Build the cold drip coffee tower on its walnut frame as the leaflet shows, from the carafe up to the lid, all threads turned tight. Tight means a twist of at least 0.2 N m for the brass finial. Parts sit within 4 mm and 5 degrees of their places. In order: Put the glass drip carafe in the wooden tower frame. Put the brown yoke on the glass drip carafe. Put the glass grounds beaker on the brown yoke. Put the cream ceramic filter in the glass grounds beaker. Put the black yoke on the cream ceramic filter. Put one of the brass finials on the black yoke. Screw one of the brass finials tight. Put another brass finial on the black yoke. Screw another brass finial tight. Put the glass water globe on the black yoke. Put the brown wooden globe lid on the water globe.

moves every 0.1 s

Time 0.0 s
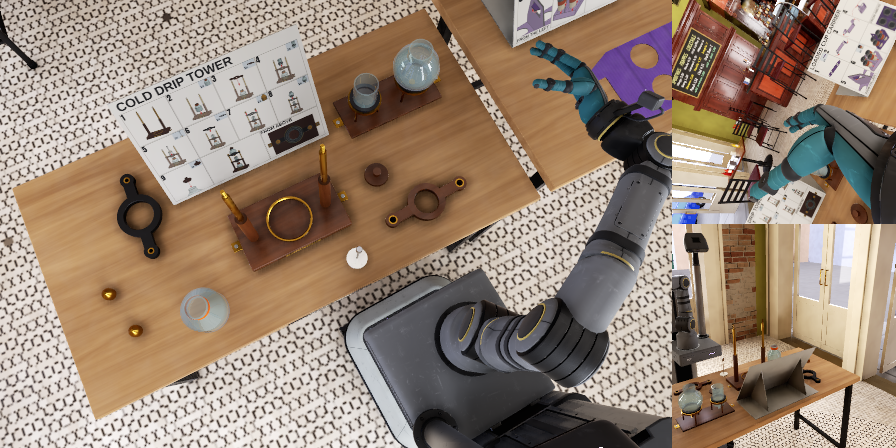C577 R581676354406489533526541587080t513490603i518589604m503590605e573664251

R500500501
R493501499501498497500
R482502497503495494500
R468502494504492489500
R459503491506490486500
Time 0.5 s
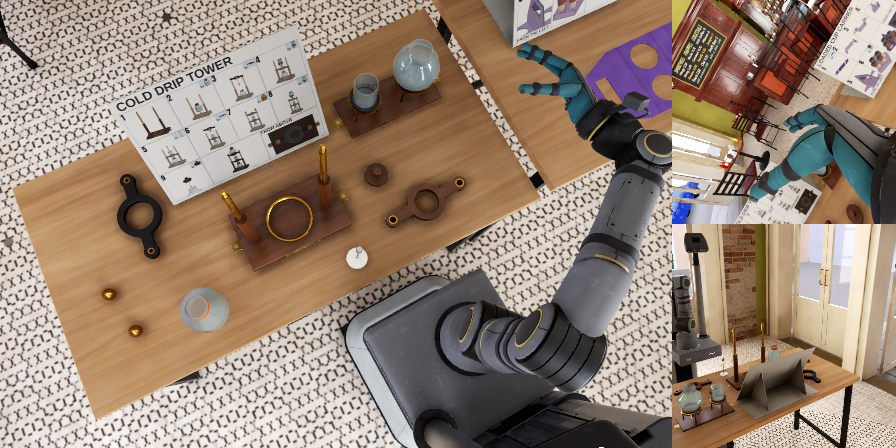C577 R574677352404496527524536590080t513490603i518589604m503590605e572664249

R454503490507488484500
R453504489507487483500
R452504489507487483500
R452504489507487483500
R451504489507487483500
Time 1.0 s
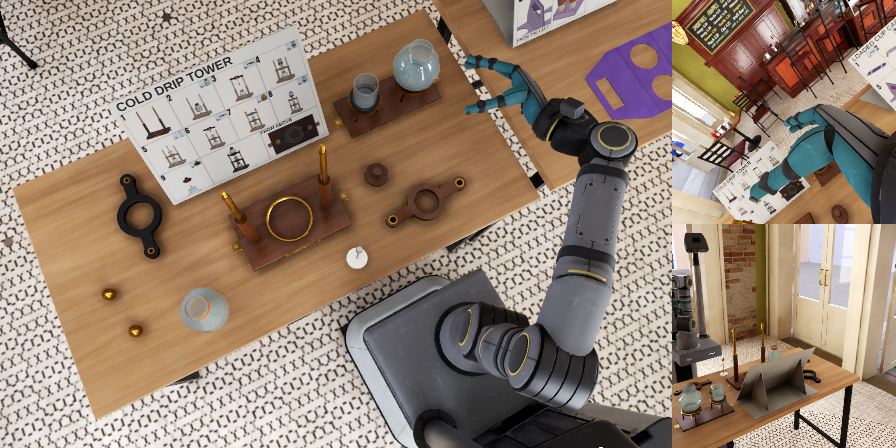C577 R556679347402516512515523596080t513490603i518589604m503590605e569665243

R452504490507487483500
R452504490507488483500
R451504489507488483500
R451504489507488483500
R451503489507487483500
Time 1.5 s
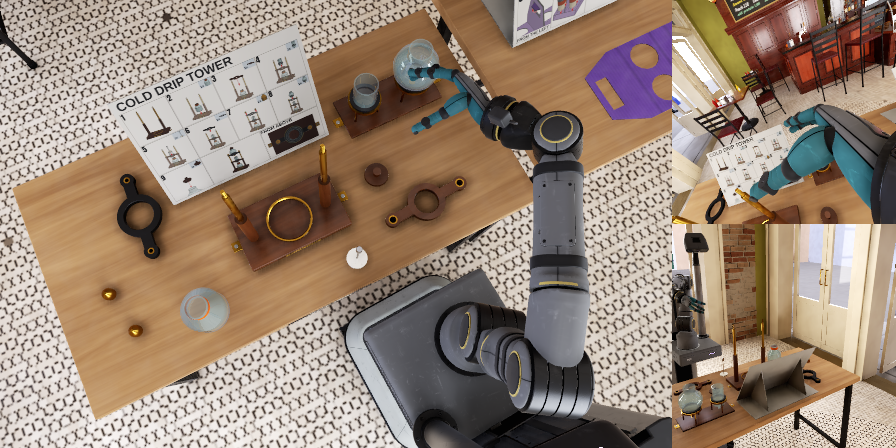C577 R534682342409541497501511599080t513490603i518589604m503590605e569666240

R451503489507487483500
R451504489507487483500e495500503
R450504489507488483500
R450504489507488483500
R454503490507489485500
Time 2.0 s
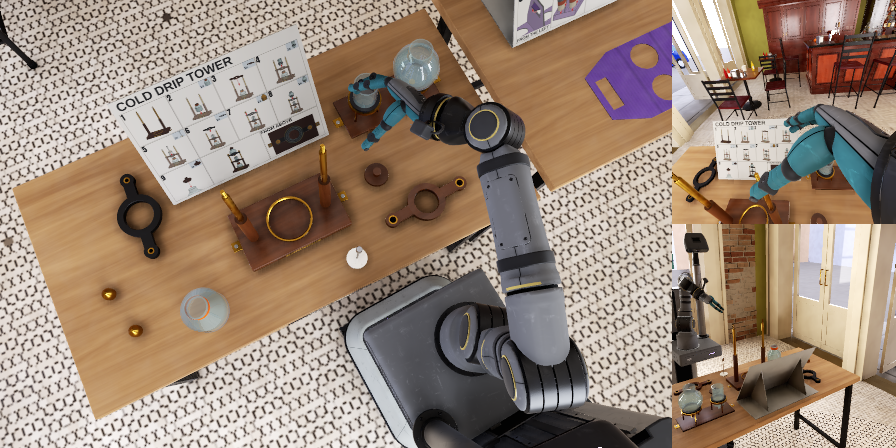C577 R511684336426566485482502598080t513490603i518589604m503590605e567666241

R461503491506490487500
R473502494504493491500
R486501497
hold
hold
hold
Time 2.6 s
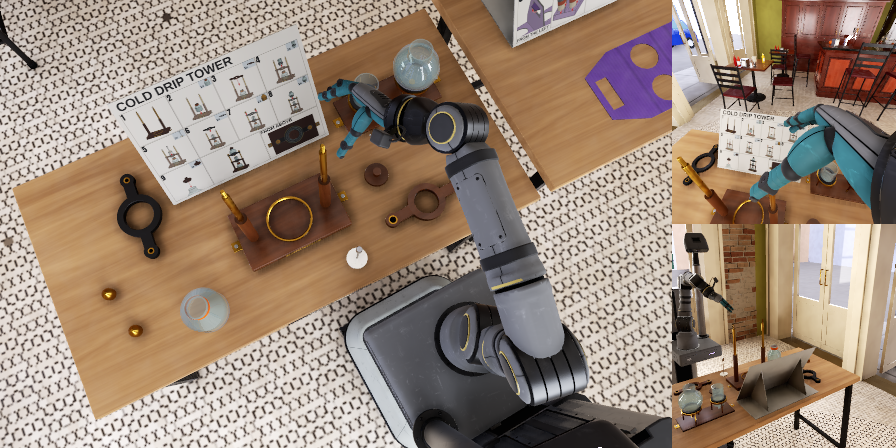C577 R502685334435574483474500597080t513490603i518589604m503590605e567665245

hold
hold
R501500502
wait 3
R500500501
R498500503t500505501i500495501m500495500
R496500504
Rt500504501i500495501m500495500
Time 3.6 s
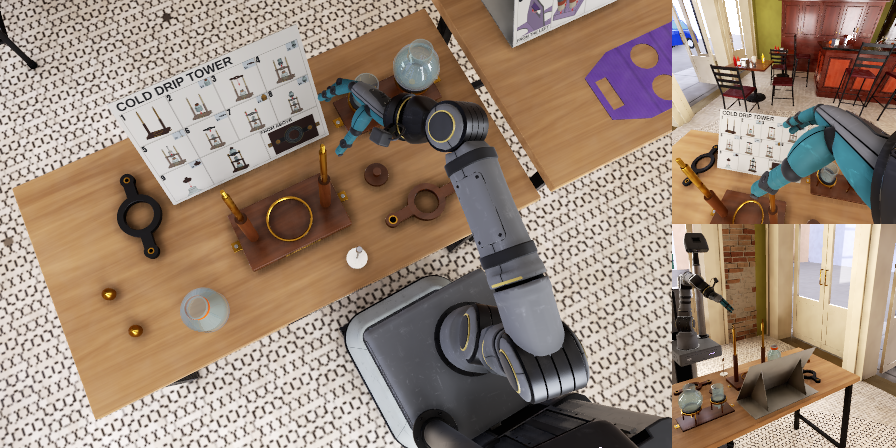C577 R502685335435574483474500597080t513493604i518585605m503586605e567665246

Rt500504501m500499500
Rt500512501i500493501m500497500
Rt500503500i500499500m500499500
Rt500508501i500495501m500497500
R500499501t500494499i500503499m500499500
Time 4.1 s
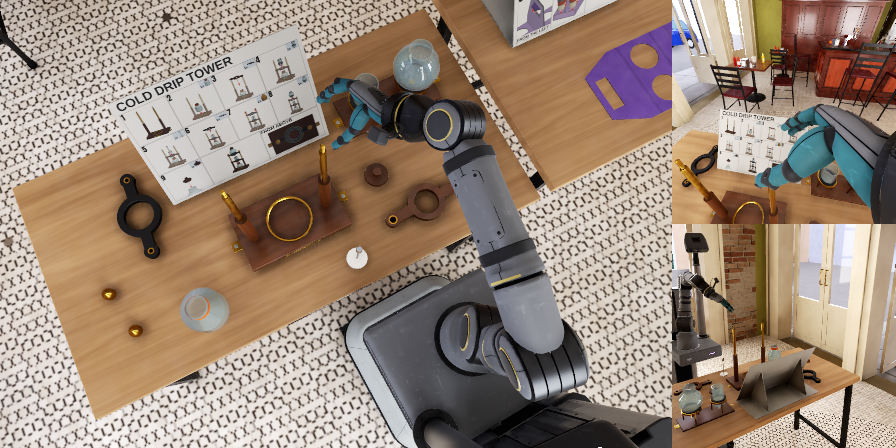C577 R501685335435574483474500597068t513501605i518580606m503583605e567665246

R500495501e499495500
R500487501e499486500
R500477501e499478500
R500470501t500499500e500474500
R500468501e500474501
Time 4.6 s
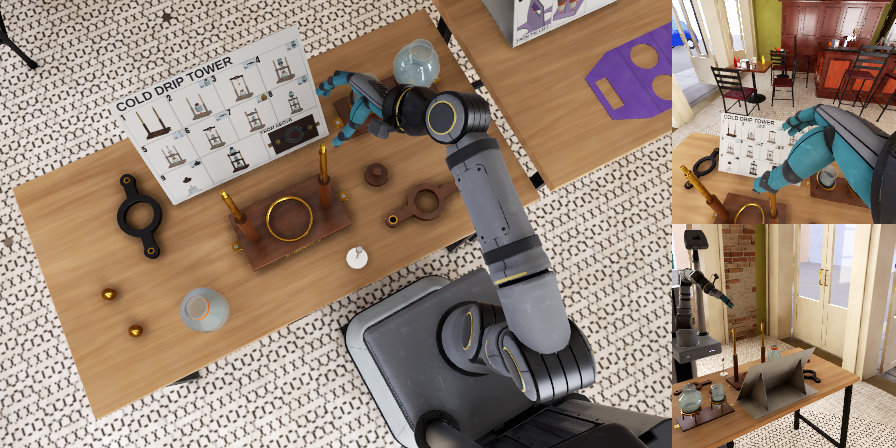C577 R501679335435574483474500597074t513496604i518583605m503582605e567659246

R501471501e500474501
R501477501e500474499
R501484501e500478499
hold
R500498501
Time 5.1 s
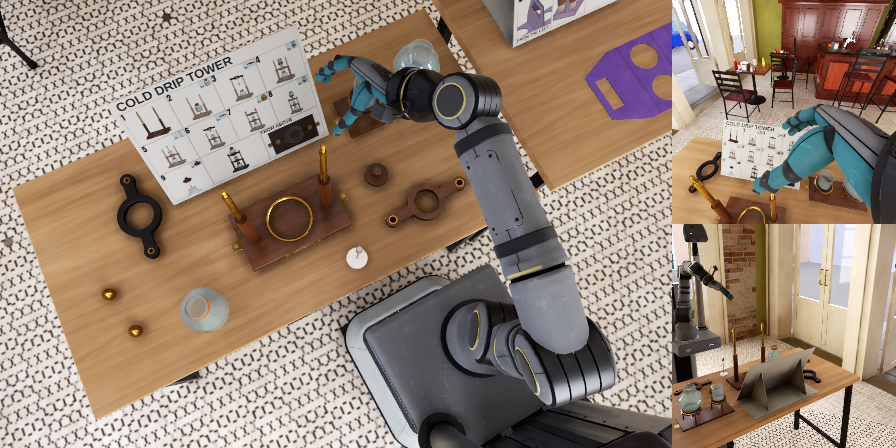C577 R501669335435574483474500597074t513496605i518583605m503582605e567649246

hold
hold
hold
B499499500
B493494500
B481485500
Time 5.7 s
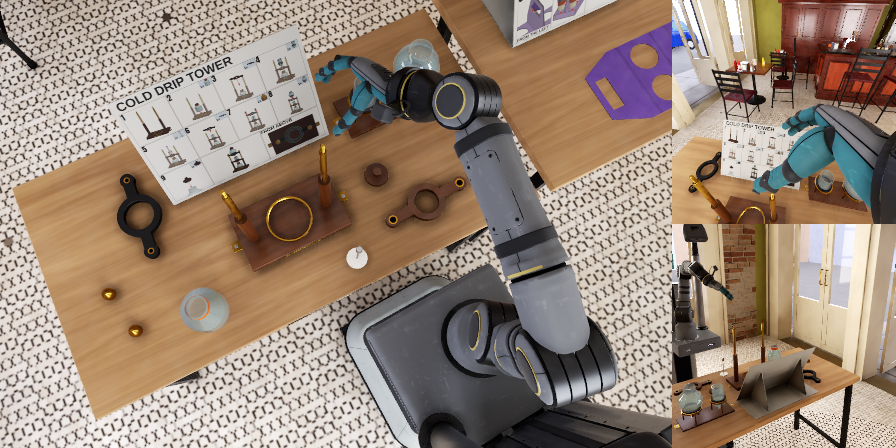C577 R502670335435574483474500597074t513496605i518583605m503582605e568649245

B469475500
B460469500
B458467500
B461470500
B471476500
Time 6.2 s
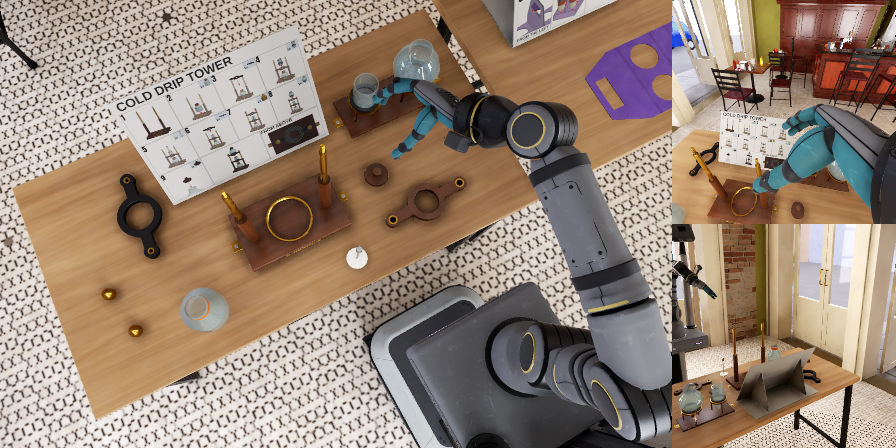C577 R522669326435574483474500597074t513496605i518583605m503582605e589649236

B483486500
hold
hold
hold
hold
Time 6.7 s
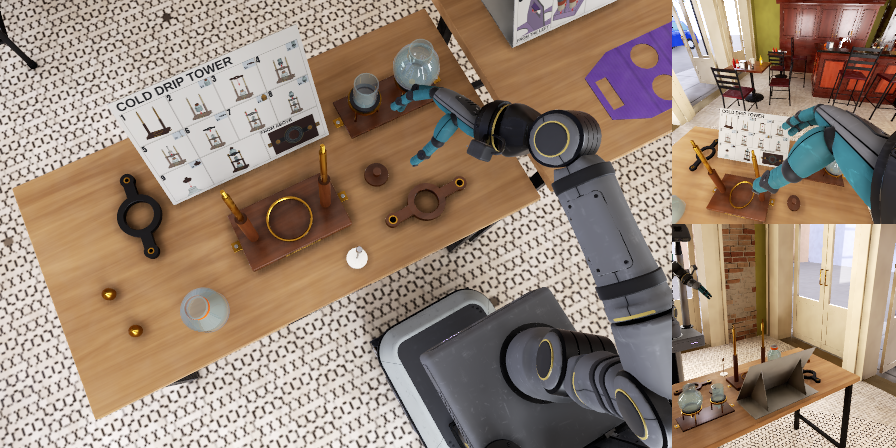C577 R529670324435574483474500597074t513496605i518583605m503582605e594649234

hold
hold
R499502501
R493510498499498499500
R485520495498495498500
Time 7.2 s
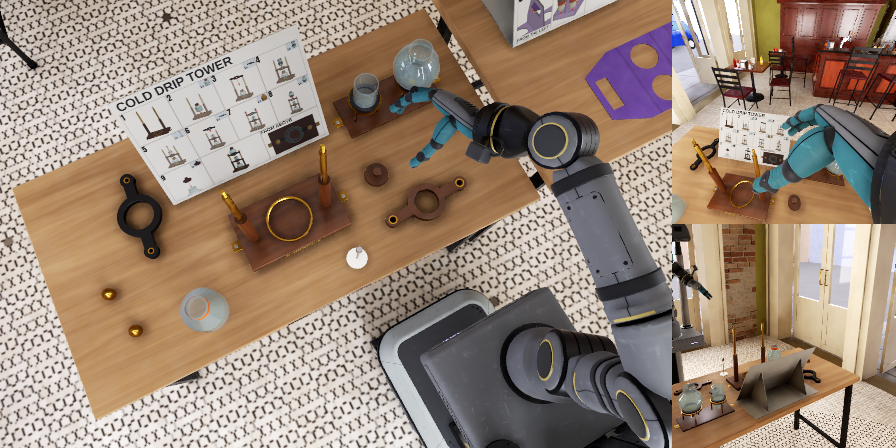C577 R528670323435574482474500597074t513496605i518583605m503582605e594649234

R475533492497491497500
R468543489497489497500
R462548487496487496500
R460549485496487496500
R458547484496488496500
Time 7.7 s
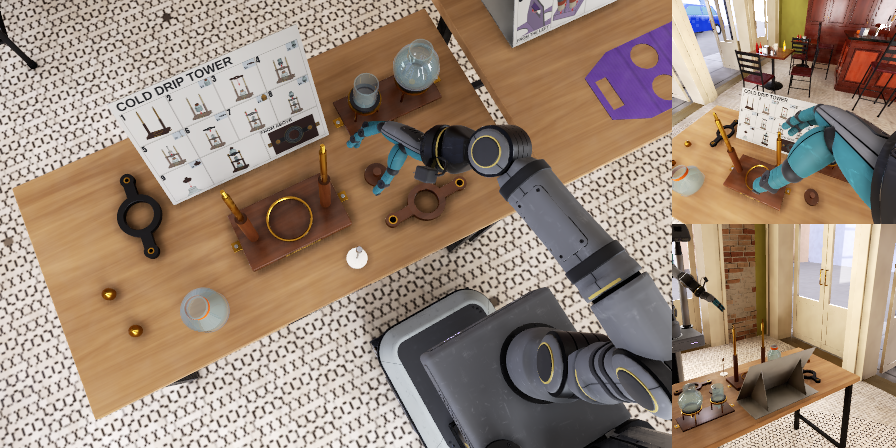C577 R513690317444576467457508590074t513496605i518583605m503582605e595648243

R456546483496489497500
R455544482497490498500
R454543481497491498500
R454542479497492499500
R454541477497493499500
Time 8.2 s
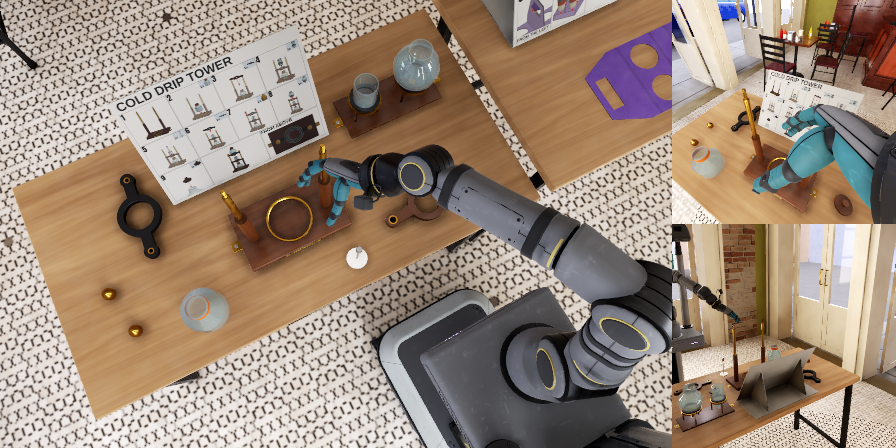C577 R495708310452576456446514583074t513496605i518583605m503582605e592651260

R455541476498495500500
R456541474498497501500
R458542473498499502500
R459542471499501503500
R461543470499503504500
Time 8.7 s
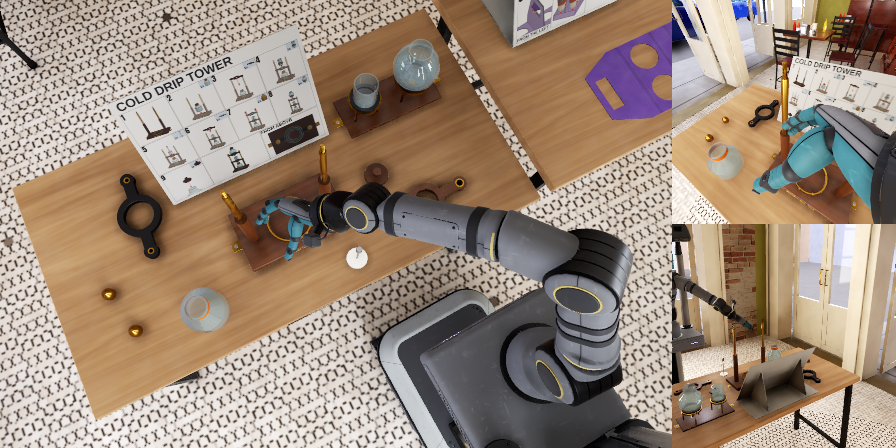C577 R474728297453574451442516580074t513496605i518583605m503582605e581658271

R463544469500505505500
R465545469500508507500
R466546469501510508500
R467547469501514510500
R467547469502516511500
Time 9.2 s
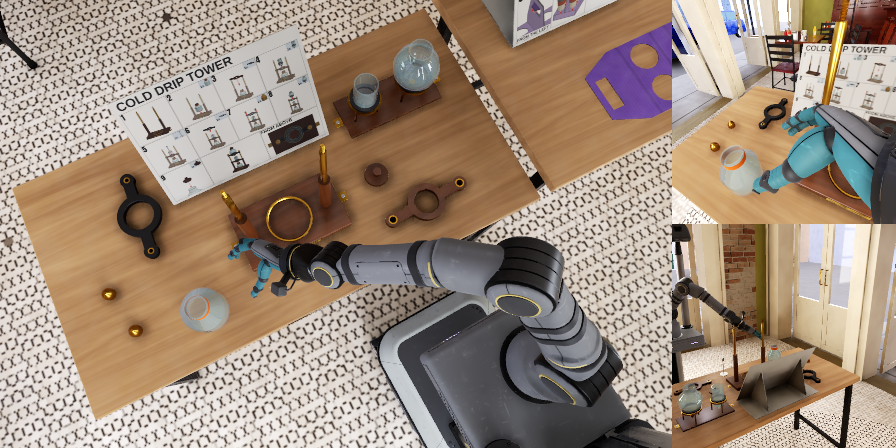C577 R459746284442569457449510585074t513496605i518583605m503582605e564667271

R469545472502518512500
R470541475503519511500
R473533482503516510500
R477525487502512507500
R486514494501507504500
